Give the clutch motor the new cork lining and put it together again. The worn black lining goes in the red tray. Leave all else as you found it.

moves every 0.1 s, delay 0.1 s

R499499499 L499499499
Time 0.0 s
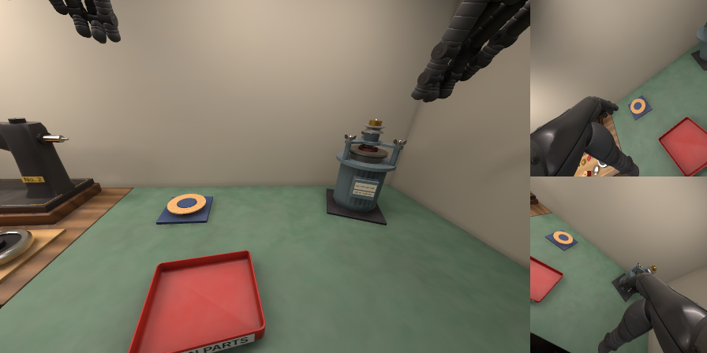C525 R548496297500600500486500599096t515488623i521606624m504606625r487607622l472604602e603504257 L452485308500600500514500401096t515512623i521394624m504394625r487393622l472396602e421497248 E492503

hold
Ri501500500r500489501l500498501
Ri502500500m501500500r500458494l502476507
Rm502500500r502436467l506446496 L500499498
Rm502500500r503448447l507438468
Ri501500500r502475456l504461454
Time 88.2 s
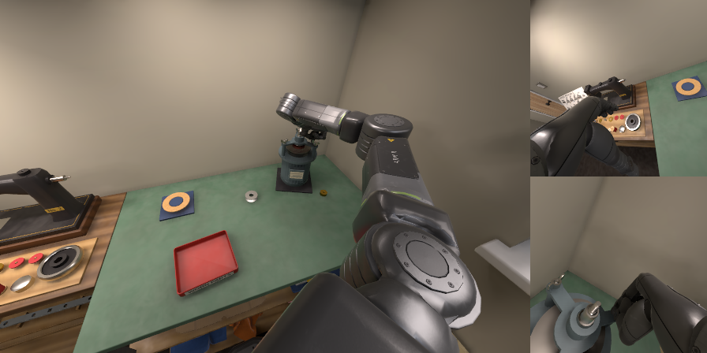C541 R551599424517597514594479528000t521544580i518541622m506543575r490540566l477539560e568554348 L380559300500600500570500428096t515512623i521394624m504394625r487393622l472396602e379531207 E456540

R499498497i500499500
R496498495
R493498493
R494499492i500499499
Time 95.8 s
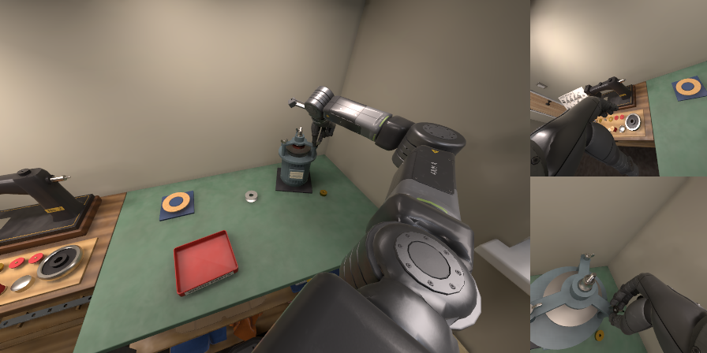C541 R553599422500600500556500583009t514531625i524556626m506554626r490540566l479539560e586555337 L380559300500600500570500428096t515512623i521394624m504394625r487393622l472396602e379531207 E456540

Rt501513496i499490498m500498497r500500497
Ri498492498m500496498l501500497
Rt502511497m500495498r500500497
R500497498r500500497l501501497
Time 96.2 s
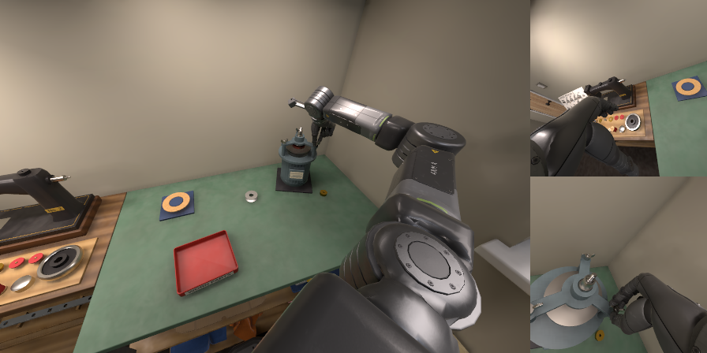C541 R553599422500600500556500583006t514534624i525553626m506556625r490540563l479539557e586555337 L380559300500600500570500428096t515512623i521394624m504394625r487393622l472396602e379531207 E456540

R500496498
R500495498r500500497l500500498
R500494498m499494497r500500497l500500498
R500493498
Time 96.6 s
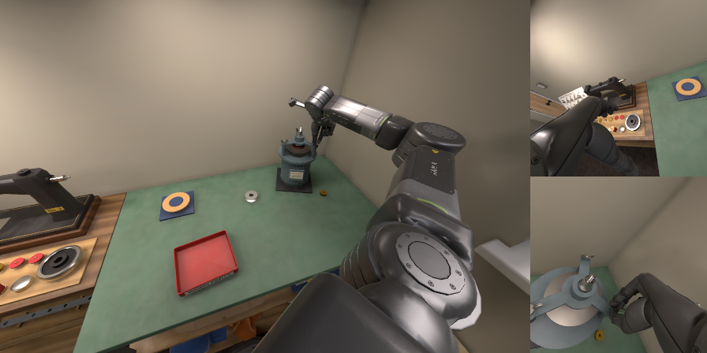C541 R553598422500600500556500583006t514534624i525553627m507556626r490540560l479540555e586555337 L380559300500600500570500428096t515512623i521394624m504394625r487393622l472396602e379531207 E456540

R500492498t502511497i497492497r500501497l500501498
R500492498l500501498
R500490498
R501484497500499500500t502513496i498491496m500494497r499501499
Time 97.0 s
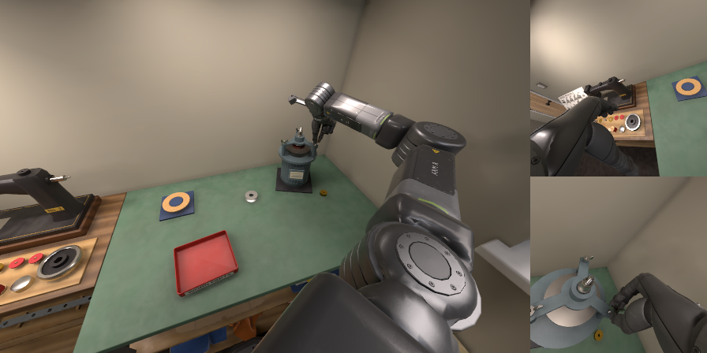C541 R553596422500600500556500583006t515533624i524554627m506555625r490541557l479541552e586554337 L380559300500600500570500428096t515512623i521394624m504394625r487393622l472396602e379531207 E456540

R502480495t503514496l500501499
R504484489500498500500r499502499
R506493481500496500500t503515496m500494497
R508508472500495500500
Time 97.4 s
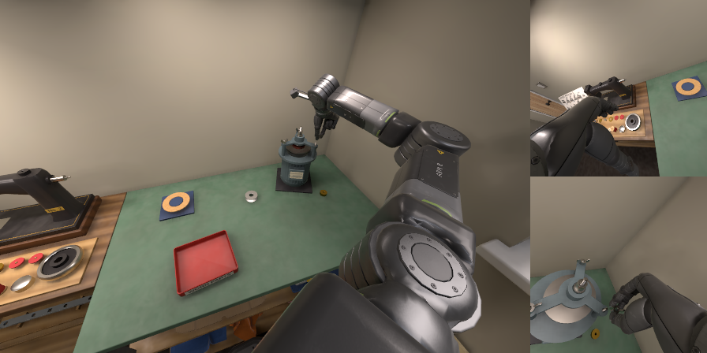C541 R554590419500600500554500584006t515534624i525553626m506555625r490542556l478542551e587554336 L380559300500600500570500428096t515512623i521394624m504394625r487393622l472396602e379531207 E456540

R508522466500494500500
R504534463500493500500i497491497e527510472 Le500501501
R499541463500492500500e523510474
R494545466500491500500
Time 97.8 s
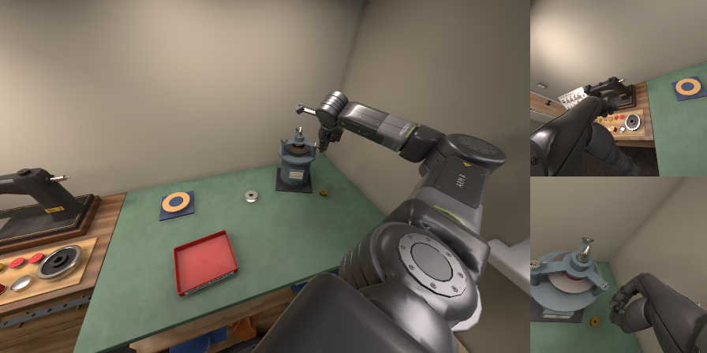C541 R556602405500600501545499589006t515534625i525553626m506555625r490543556l478542551e599557325 L380558300500600500570500428096t515512623i521394624m504394625r487393622l472396602e379531208 E456540

R490547470500491500500
R486548473499491501500
R482549476499492501500
R480549479500492500500
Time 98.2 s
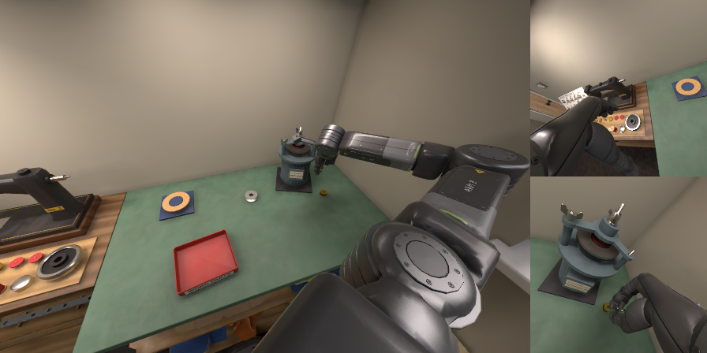C541 R552619395500600500536500593006t515534625i525553626m506555625r490543556l478542551e603558320 L380558300500600500570500428096t515512623i521394624m504394625r487393622l472396602e379531208 E456540

R476549482500492500500
R474548484500491500500
R473547487500491500500
R473545490500492500500
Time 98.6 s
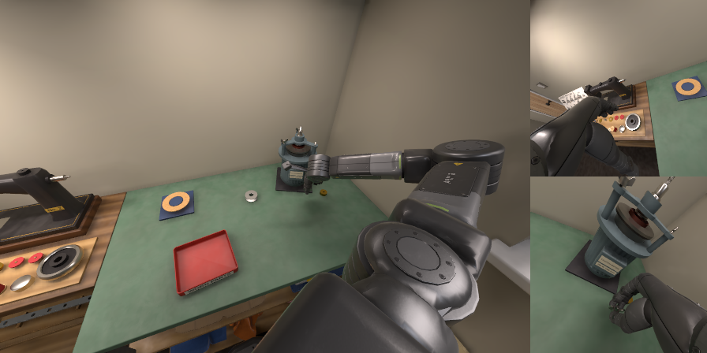C541 R543639388500600500525500597006t515534625i525553626m506555625r490543556l478542551e599557325 L380558300500600500570500428096t515512623i521394624m504394625r487393622l472396602e379531208 E456540

R475542493500493500500
R481534495500494500500
R488526497500496500500
R494518498e488502511
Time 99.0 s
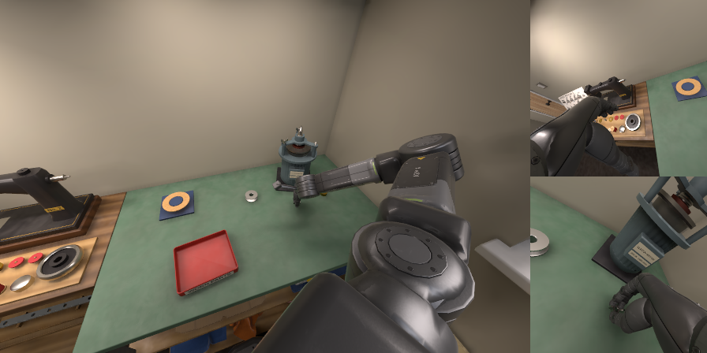C541 R535655386500600500516500599006t515534625i525553626m506555625r490543556l478542551e590559334 L380558300500600500570500428096t515512623i521394624m504394625r487393622l472396602e380531208 E456540

R498512498e490500508
R500505499
R500501499
hold
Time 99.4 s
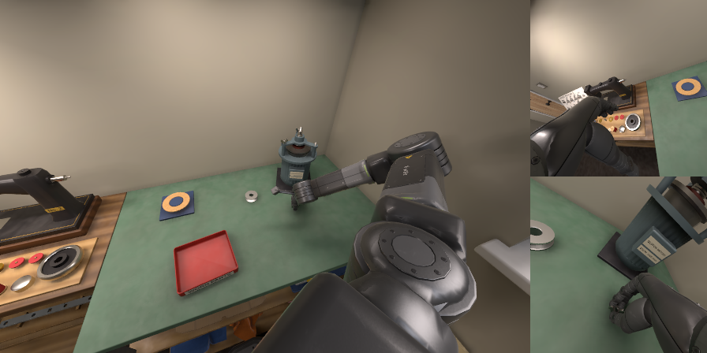C541 R533659386500600500515500599006t515534625i524553626m506555625r490543556l478542551e586560338 L380559300500600500570500428096t515512623i521394624m504394625r487393622l472396602e379531208 E456540

hold
R500499499500500500500
hold
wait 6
R500499499500501500500t503513496i498492498
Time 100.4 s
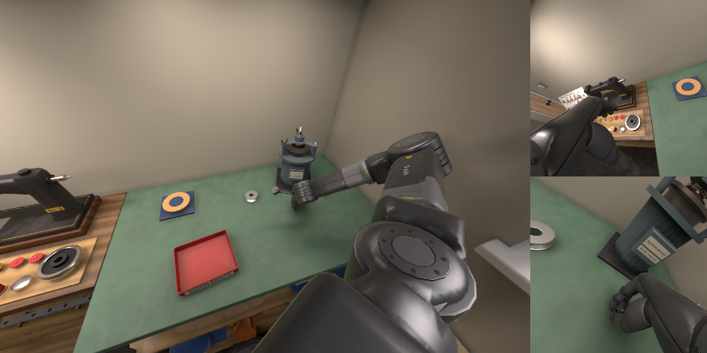C541 R533659386500600500515500599006t515534625i524553626m506555625r490543556l478542551e586560337 L380558300500600500570500428096t515512623i521394624m504394625r487393622l472396602e379531208 E456540

R500500499500502500500t501506498i499497499m500498499
Rt500499500i500501500m500501500
Rt500499500
Rt500499500i500502500m500502500
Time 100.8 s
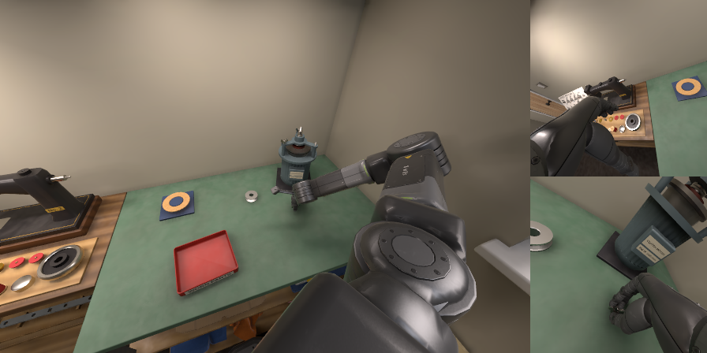C541 R533659386500600500517500599008t514532625i525553626m506556625r490543556l478542551e585561338 L380559300500600500570500428096t515512623i521394624m504394625r487393622l472396602e380531208 E456540

Rt500498500i500503500m500502500
Rt500496500i500505500m500504500
R500499499t501491499i500516499m500510499r500500503l501498503
R500491499t501486499i500522498m500512500r500499504l500499503
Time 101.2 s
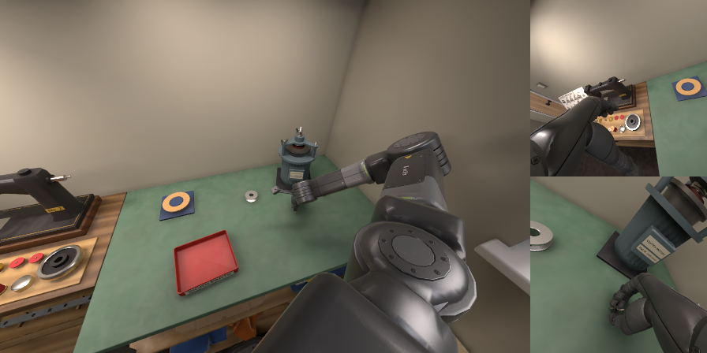C541 R533659386500600500517500599012t514530625i524556626m506560625r490543556l478542551e585561338 L380559300500600500570500428096t515512623i521394624m504394625r487393622l472396602e379531208 E456540

R500480499t501486499i500521497r500498507l501498505
R500468500t500496500i499507499r500499504l500499503
R502462500t500503500i499497501r500501504
R505453501500501500500t500506501r500500502l501499503
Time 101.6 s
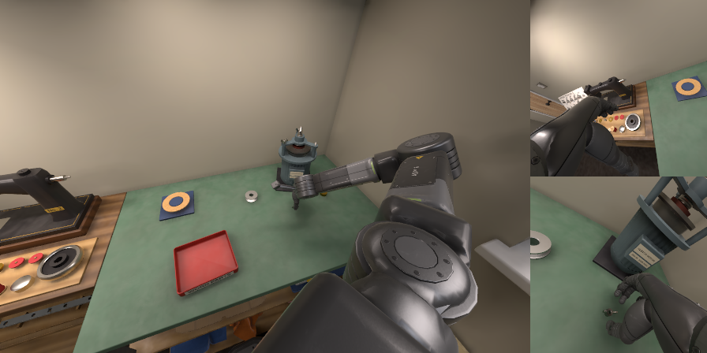C541 R534651386500600500517500599040t515518624i524576624m506570625r490541562l478540556e589559335 L380559300500600500570500428096t515512623i521394624m504394625r487393622l472396602e379531208 E456540

R509447503i500496501r500500502
R513444506500501500500
R517445508500501500500r500499501l500500502
R521447511i500499500r500499501e516503478
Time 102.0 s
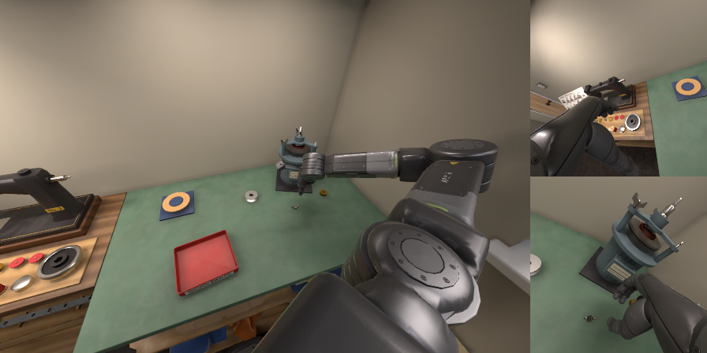C541 R538631388500600500518500598033t515523625i524571625m506570625r490541565l479539558e598558327 L380558300500600500570500428096t515512623i521394624m504394625r487393622l472396602e379531208 E456540

R524448514500501500500e514504482
R527451518500502500500r500500501e509505487
R529452522
R528456526
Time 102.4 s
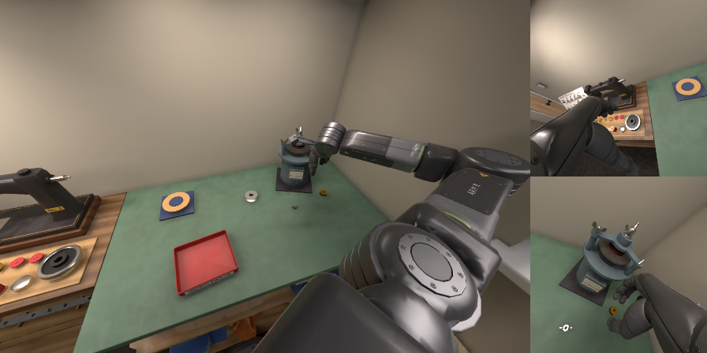C541 R549609396499600500520500598032t515523625i524570625m506570625r490540566l478539560e604559318 L380558300500600500570500428096t515512623i521394624m504394625r487393622l472396602e379531208 E456540

R527459530500501499500
R524462536
R521465541500502499500
R513470547
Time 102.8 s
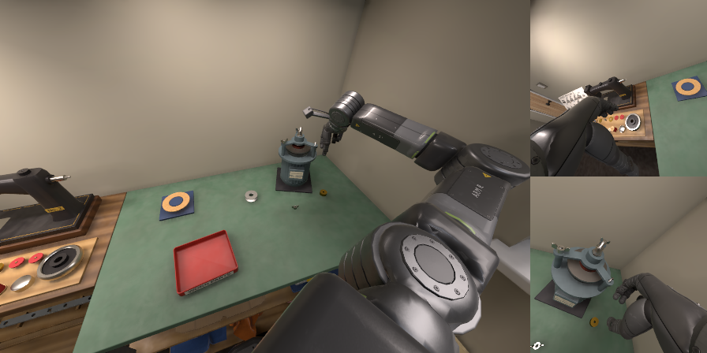C541 R558595407500600500521500598032t515523625i524570625m506570625r490541566l478539560e602558321 L380558300500600500570500428096t515512623i521394624m504394625r487393622l472396602e379531208 E456540

R505476551
R493483554501501500500
R483490554501502500500
R473496551e448486537
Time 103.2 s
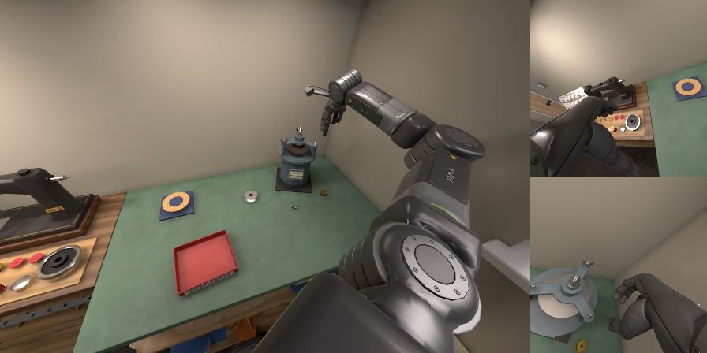C541 R559587428499600499523501597032t515523625i524570625m506570625r490541566l478539560e591555333 L380558300500600500570500428096t515512623i521394624m504394625r487393622l472396602e379531208 E456540

R467501547
R463505541502501499500
R463510534
R469512524501502499500
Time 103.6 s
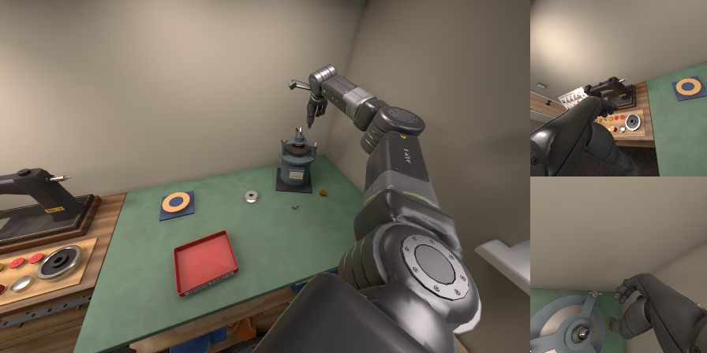C541 R547589445499600499524501597032t515523625i524570625m506570625r490541566l478539560e570550346 L380559300500600500570500428096t515512623i521394624m504394625r487393622l472396602e379531207 E456540

R479512515
R489508506
hold
hold
